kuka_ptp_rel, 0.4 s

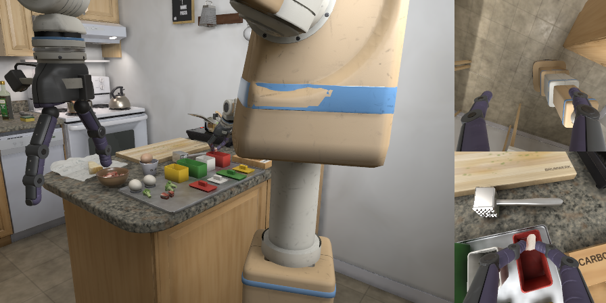R joints 23 30 55 47 -13 -52 81, 378 -748 988, 42 -35 -84, -64 -77 0, 11, tips 0 -13 146, 0 14 146. L joints 114 48 -102 133 -84 16 -95, 294 284 1222, 0 0 -100, 0 -100 0, 126, tips 0 75 146, 0 -74 147. Torso joints 742. Base. Camera -10 661 1376, 22 -94 -27, -97 -23 1

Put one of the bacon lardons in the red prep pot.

R: PTP_REL {A1 -1.28, A2 -2.87, A3 -0.44, A4 6.52, A5 0.65, A6 -3.92, A7 1.44}
R: GRIP(20.4)
R: SET_thumb({thumb_x 0.0, thumb_y -12.0, thumb_z 2.2})
R: SET_index({index_x 0.0, index_y 15.2, index_z 3.5})
L: PTP_REL {A1 0.00, A2 0.06, A3 -0.01, A4 0.00, A5 0.00, A6 -0.01, A7 -0.06}
